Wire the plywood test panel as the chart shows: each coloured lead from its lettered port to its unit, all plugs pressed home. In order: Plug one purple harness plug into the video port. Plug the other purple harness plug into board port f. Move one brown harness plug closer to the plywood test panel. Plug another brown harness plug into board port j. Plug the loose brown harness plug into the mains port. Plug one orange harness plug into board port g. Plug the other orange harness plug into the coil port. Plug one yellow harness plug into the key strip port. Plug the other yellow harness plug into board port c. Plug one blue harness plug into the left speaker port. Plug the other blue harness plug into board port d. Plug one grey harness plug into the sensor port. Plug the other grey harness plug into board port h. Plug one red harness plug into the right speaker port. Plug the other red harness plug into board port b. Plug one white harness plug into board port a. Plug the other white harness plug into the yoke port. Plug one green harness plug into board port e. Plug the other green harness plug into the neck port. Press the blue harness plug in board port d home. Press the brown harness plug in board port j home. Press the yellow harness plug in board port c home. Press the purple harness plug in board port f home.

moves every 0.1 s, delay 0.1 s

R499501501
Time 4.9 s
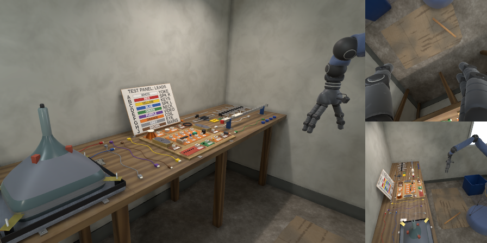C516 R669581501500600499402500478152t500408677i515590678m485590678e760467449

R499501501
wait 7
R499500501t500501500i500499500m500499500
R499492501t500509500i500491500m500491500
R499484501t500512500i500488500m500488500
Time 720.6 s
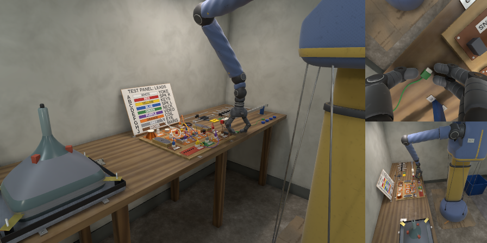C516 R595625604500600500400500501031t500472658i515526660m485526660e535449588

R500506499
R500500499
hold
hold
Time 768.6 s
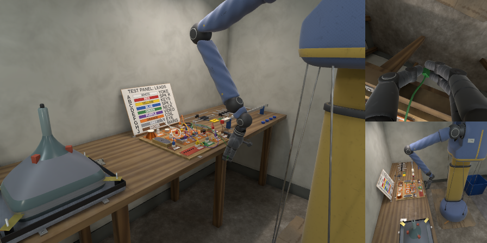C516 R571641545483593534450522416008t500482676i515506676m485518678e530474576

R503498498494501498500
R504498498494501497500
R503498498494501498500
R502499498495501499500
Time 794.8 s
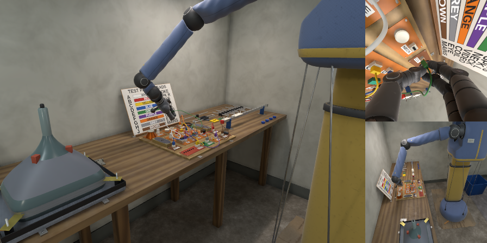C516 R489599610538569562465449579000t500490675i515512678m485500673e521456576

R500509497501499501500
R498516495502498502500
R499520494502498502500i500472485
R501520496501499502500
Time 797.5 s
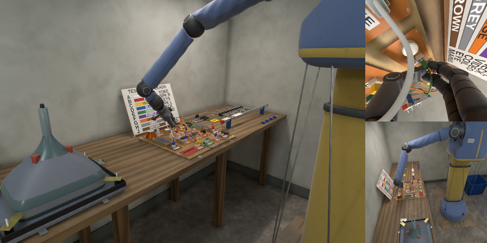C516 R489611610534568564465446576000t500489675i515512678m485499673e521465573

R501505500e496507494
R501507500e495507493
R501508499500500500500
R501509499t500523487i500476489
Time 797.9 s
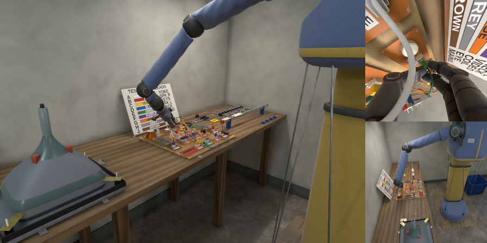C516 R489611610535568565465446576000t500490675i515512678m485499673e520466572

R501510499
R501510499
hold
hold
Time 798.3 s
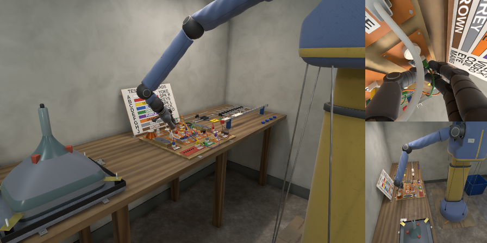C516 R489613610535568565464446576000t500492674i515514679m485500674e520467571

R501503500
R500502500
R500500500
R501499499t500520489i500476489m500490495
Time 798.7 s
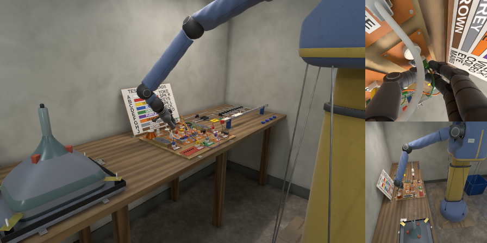C516 R489613610535568565464446576000t500492674i515514679m485500674e520467571

R501499500t500513493i500483492m500497498
Rt500497499i500497497m500511502
Rt500487502i500507499m500519504
Rt500485503i500509500m500520505
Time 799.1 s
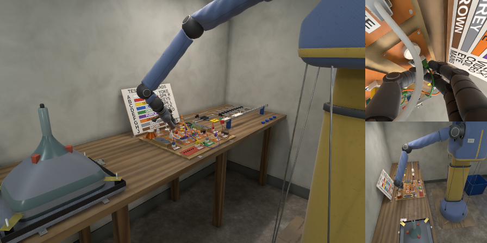C516 R489613610535568564464446576000t500489674i515514678m485505674e520466572

Rt500485503i500510500m500514503
Rt500492502i500505500
R501500499t500499500i500501500
Rt500502500
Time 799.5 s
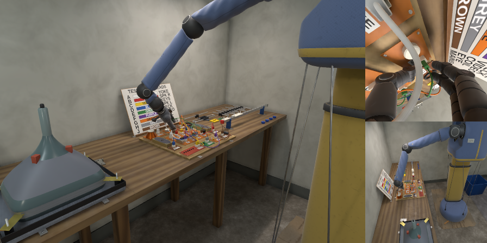C516 R489613610535568564465446576025t500475677i515523678m485522678e520466572

hold
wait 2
R500498498
R499494495
R497487492
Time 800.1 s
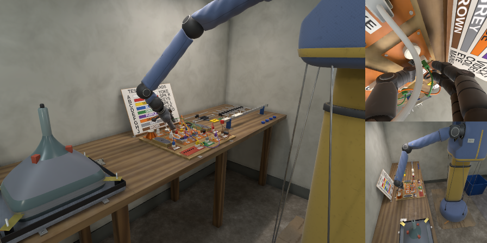C516 R489612609535568564465446576023t500476677i515522678m485522678e520466572

R496480490
R496470491
R497462492m500499500
R500456495500502501500t500504499i500497499m500496499
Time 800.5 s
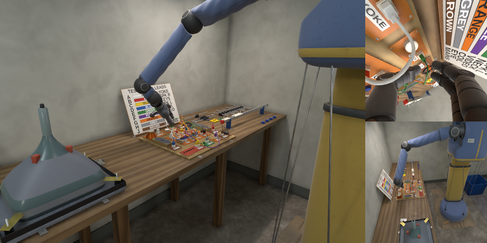C516 R487600605534568565464446576023t500476677i515522678m485522678e519456574

R502455497499504503500t500504500i500497500m500496500
R505462499497508506500t500505498i500497499m500496499
R507471500496512509500t500513495i500490497m500490496
R510482501494517512500t500502500i500499500m500498500
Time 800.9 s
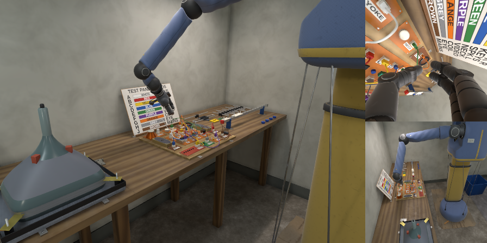C516 R488585604534573559477445580011t500483675i515518677m485516677e519436579

R511491501493521515500t500508497i500494498m500493498
R513496501492523516500t500494503i500503502m500504502
R513497500492524516500
R513497500491525514500i500503502
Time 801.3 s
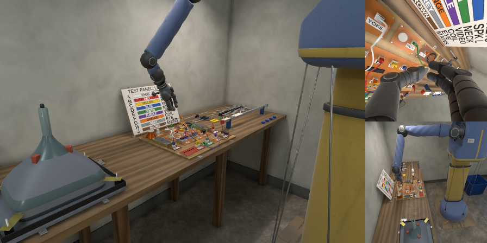C516 R492583604532585542514452586010t500483675i515516677m485515677e521417580

R513497500490526513500
R513498501490526512500
R513498502491526511500
R513498501490527510500
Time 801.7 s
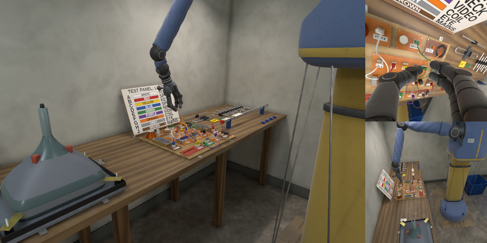C516 R497582603529593521552467579013t500481676i515518678m485517678e523403580

R513498501490527509500
R513498502490527507500
R514498501489527505500e513496509
R512498501490525504500
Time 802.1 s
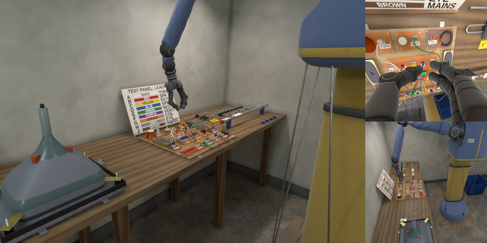C516 R502581603523597498581482556013t500481676i515518678m485517678e528396582

R510499501491521503500
R508500502493515502500
R505500501496510502500
R503500500498505501500
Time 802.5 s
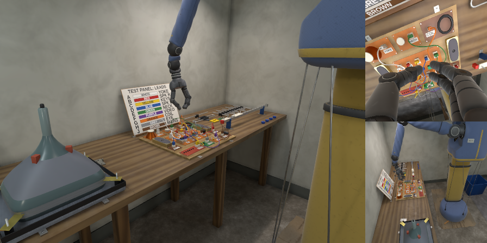C516 R505581603518597484592489537013t500481676i515518678m485517678e531395584

hold
hold
R501501499500497501500t500497500i500503500m500503500
R502501498501493501500
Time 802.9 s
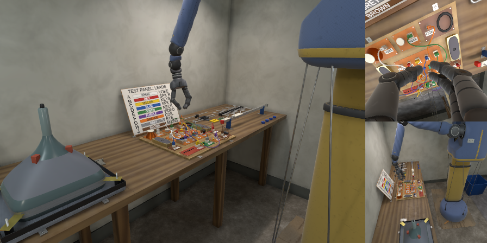C516 R505581603518597484592490537015t500481676i515518678m485518678e532395585

R503501496501487501500
R503501495501481502500
R504502494502475502500
R503502492503472502500
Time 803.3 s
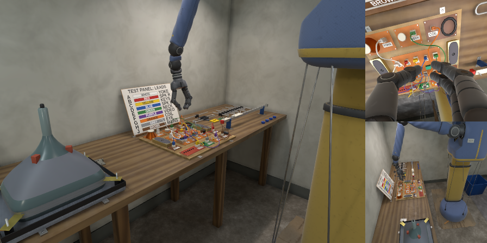C516 R506581601519598490580491560019t500478676i515520678m485520678e530394583

R504503492503470501500
R504502492502469500500
R505503492502469499500
R504502492502469499500e494505497
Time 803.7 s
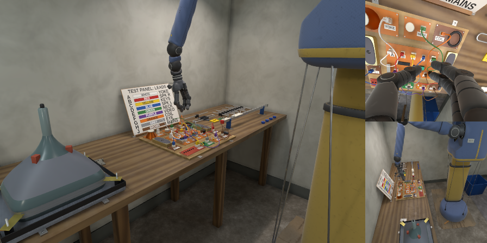C516 R507582599520598500552490585019t500478676i515521678m485520678e527393581

R504503492502469498500e495507498
R505502492502469497500
R505503492502469496500
R504503492502469495500
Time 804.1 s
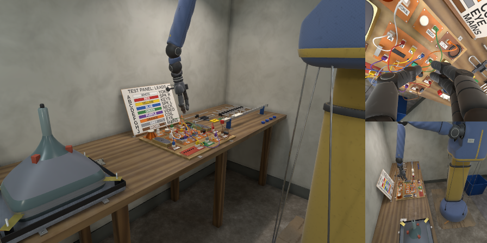C516 R508583596521597513503486599019t500478676i515521678m485520678e524394579

R504504492502471494500
R505506493502473494500
R504512494502477495500
R503518496502482496500
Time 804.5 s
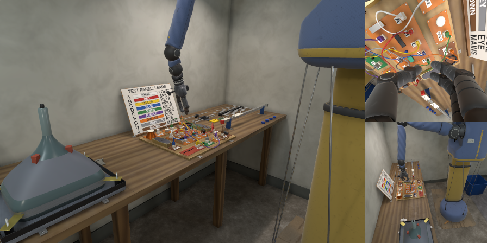C516 R510586593521595523464485592019t500478676i515521678m485520678e521398578

R502522497501489497500
R502522498501494499500
R502518499
R501512499
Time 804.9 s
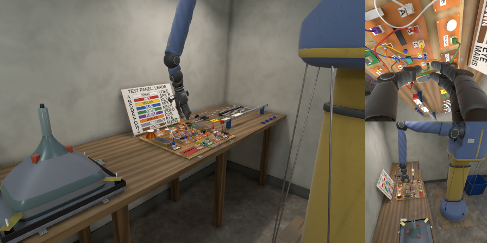C516 R510595592521594527453486587019t500478676i515521678m485520678e520408579

R501506500500500500500
hold
hold
hold
R503504501t500502499i500498499m500499499
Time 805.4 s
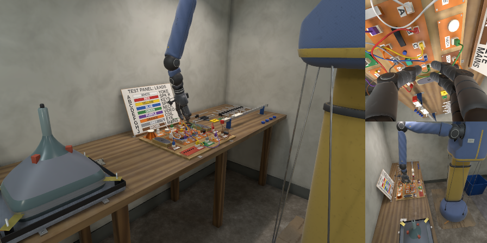C516 R510596593521594527453486587019t500478676i515521678m485520678e520410579

R504510504t500511496i500492497m500492497
R507516506t500503499i500497499m500498499
R508520508501500501500t500511496i500491497m500492498
R508520507t500496503i500502502m500502502
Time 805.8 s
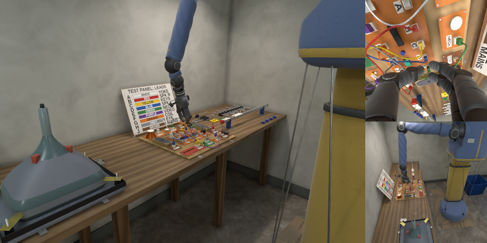C516 R512602595521594527453485587007t500485674i515515676m485515676e521415580

R506517506t500503500i500498500m500498500
R504512504t500494503i500504502m500503502
R503508502m500502501
hold
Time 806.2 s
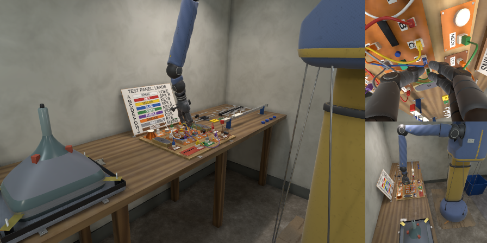C516 R513608597521594527453485587010t500483676i515516677m485516677e521420580

R502501500
hold
hold
Rt500504500i500497500m500497500
Rt500505500i500496500m500496500
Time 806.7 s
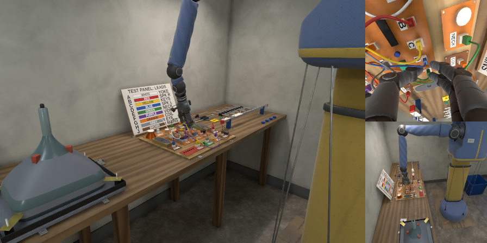C516 R513608597520594528453485587012t500482677i515517678m485517678e521420580

Rt500505500
Rt500505500i500496500m500496500
Rt500505500i500496500m500496500
Rt500505500i500496500m500496500
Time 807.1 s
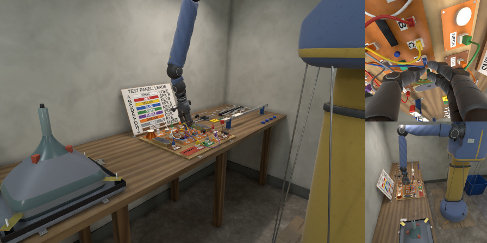C516 R513608597520594528453485587000t500489677i515512678m485512678e521420580

Ri500496500m500496500
Rt500501500i500500501m500500501
Rt500506497i500496498m500496498
Rt500514493i500489495m500489495
Rt500521488i500483492m500483492
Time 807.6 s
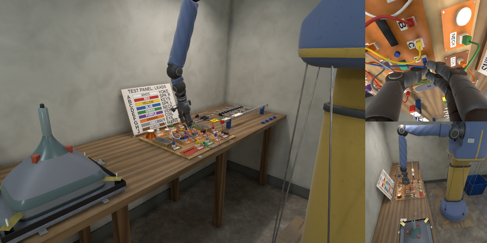C516 R513608597520594528453485587000t500493676i515509678m485509678e521420580

Rt500519489i500484492
Ri500486493
R501500499m500485493
R501501499
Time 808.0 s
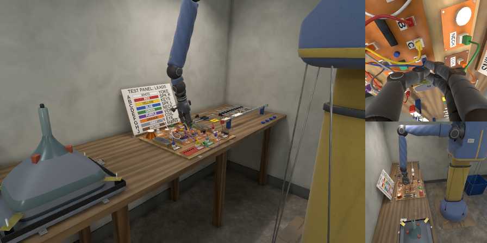C516 R513608597520594528453485587000t500498673i515505676m485506676e521420580

R501502499
R501503499
R501503499
R501500500t500514493i500489495m500488495
Rt500510495i500491496m500490496
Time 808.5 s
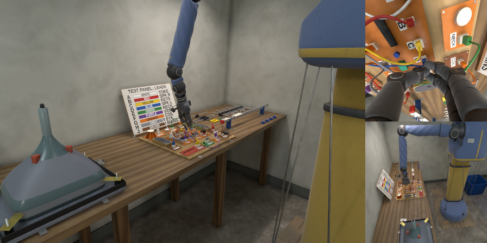C516 R513608597520594528453484587000t500498673i515505676m485506676e521421580

Rt500508496i500493497m500492497
Rt500509495m500491496
Rt500510495i500492496
Rt500511495i500491496m500490496
Rt500511494m500489495
R502502499t500512494i500490496
R502504499t500513493i500489495m500488495
R501505499
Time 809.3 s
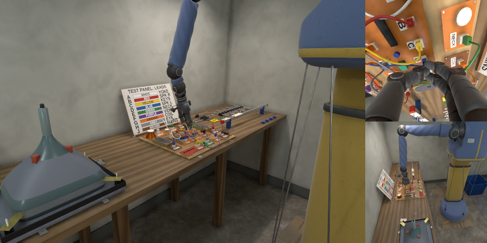C516 R513608597520594528453484587000t500498674i515506677m485507677e521421580

R501506499t500509496i500492497m500491497
Rt500506497i500494497m500493497
hold
R501505499t500506497i500493497m500492496
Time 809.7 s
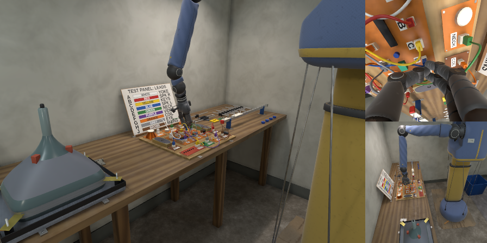C516 R513609597520594528453484587000t500499674i515506677m485507677e521422580

hold
Rt500505498i500493498m500492497
R501506499t500503499i500495498m500494498
R501507499t500500501i500497499m500497499
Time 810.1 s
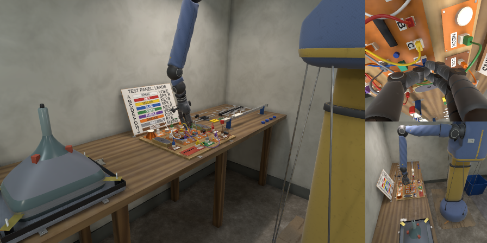C516 R513609597520594528453484587000t500499673i515507677m485508677e521422580

Rt500499501i500498499m500497499
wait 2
R501507498i500497500
R501508498
hold
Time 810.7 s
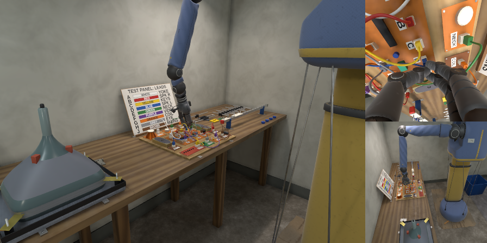C516 R514609597520594528453484587000t500499673i515508677m485509678e521422581

hold
R500506498i500497499
R500503498
R500501498
R501499498t500498501
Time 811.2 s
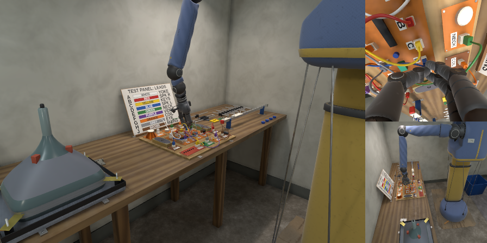C516 R513609597520594528453484587000t500499674i515507677m485509678e521422580

R501498498t500495502i500501500m500499500
R502498499t500488502i500506500m500505500
R502498499t500484503i500510501m500509501
R501498499t500484503
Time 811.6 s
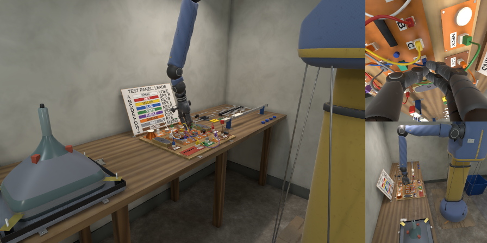C516 R514608597520594528453485587000t500489676i515512677m485512678e521421580

Rt500489501
R501499500t500497500m500502500
hold
hold
R501499499t500501500
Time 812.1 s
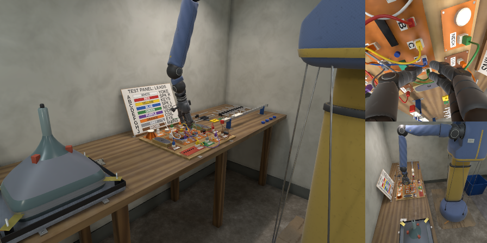C516 R513608597520594528453485587014t500480677i515517678m485517678e521420580

R500496498
R499491497
R498487496499501500500
R497481494
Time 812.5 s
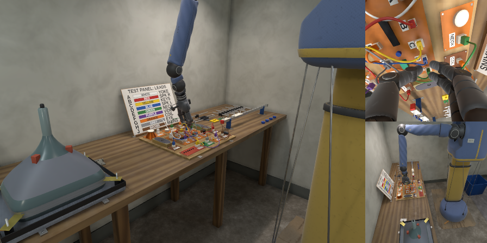C516 R513605596521594527454485587013t500481677i515517678m485517678e521417580

R496476493
R496471492
R496469494
R498471496
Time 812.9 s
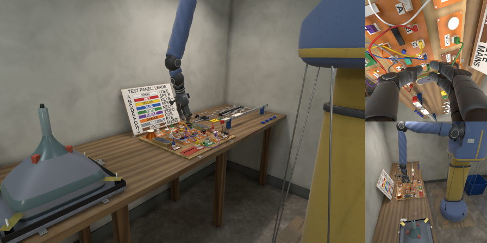C516 R510593593520594527454485588013t500481677i515517678m485517678e520406578

R499475498
R500483499
R501489500
R502496500
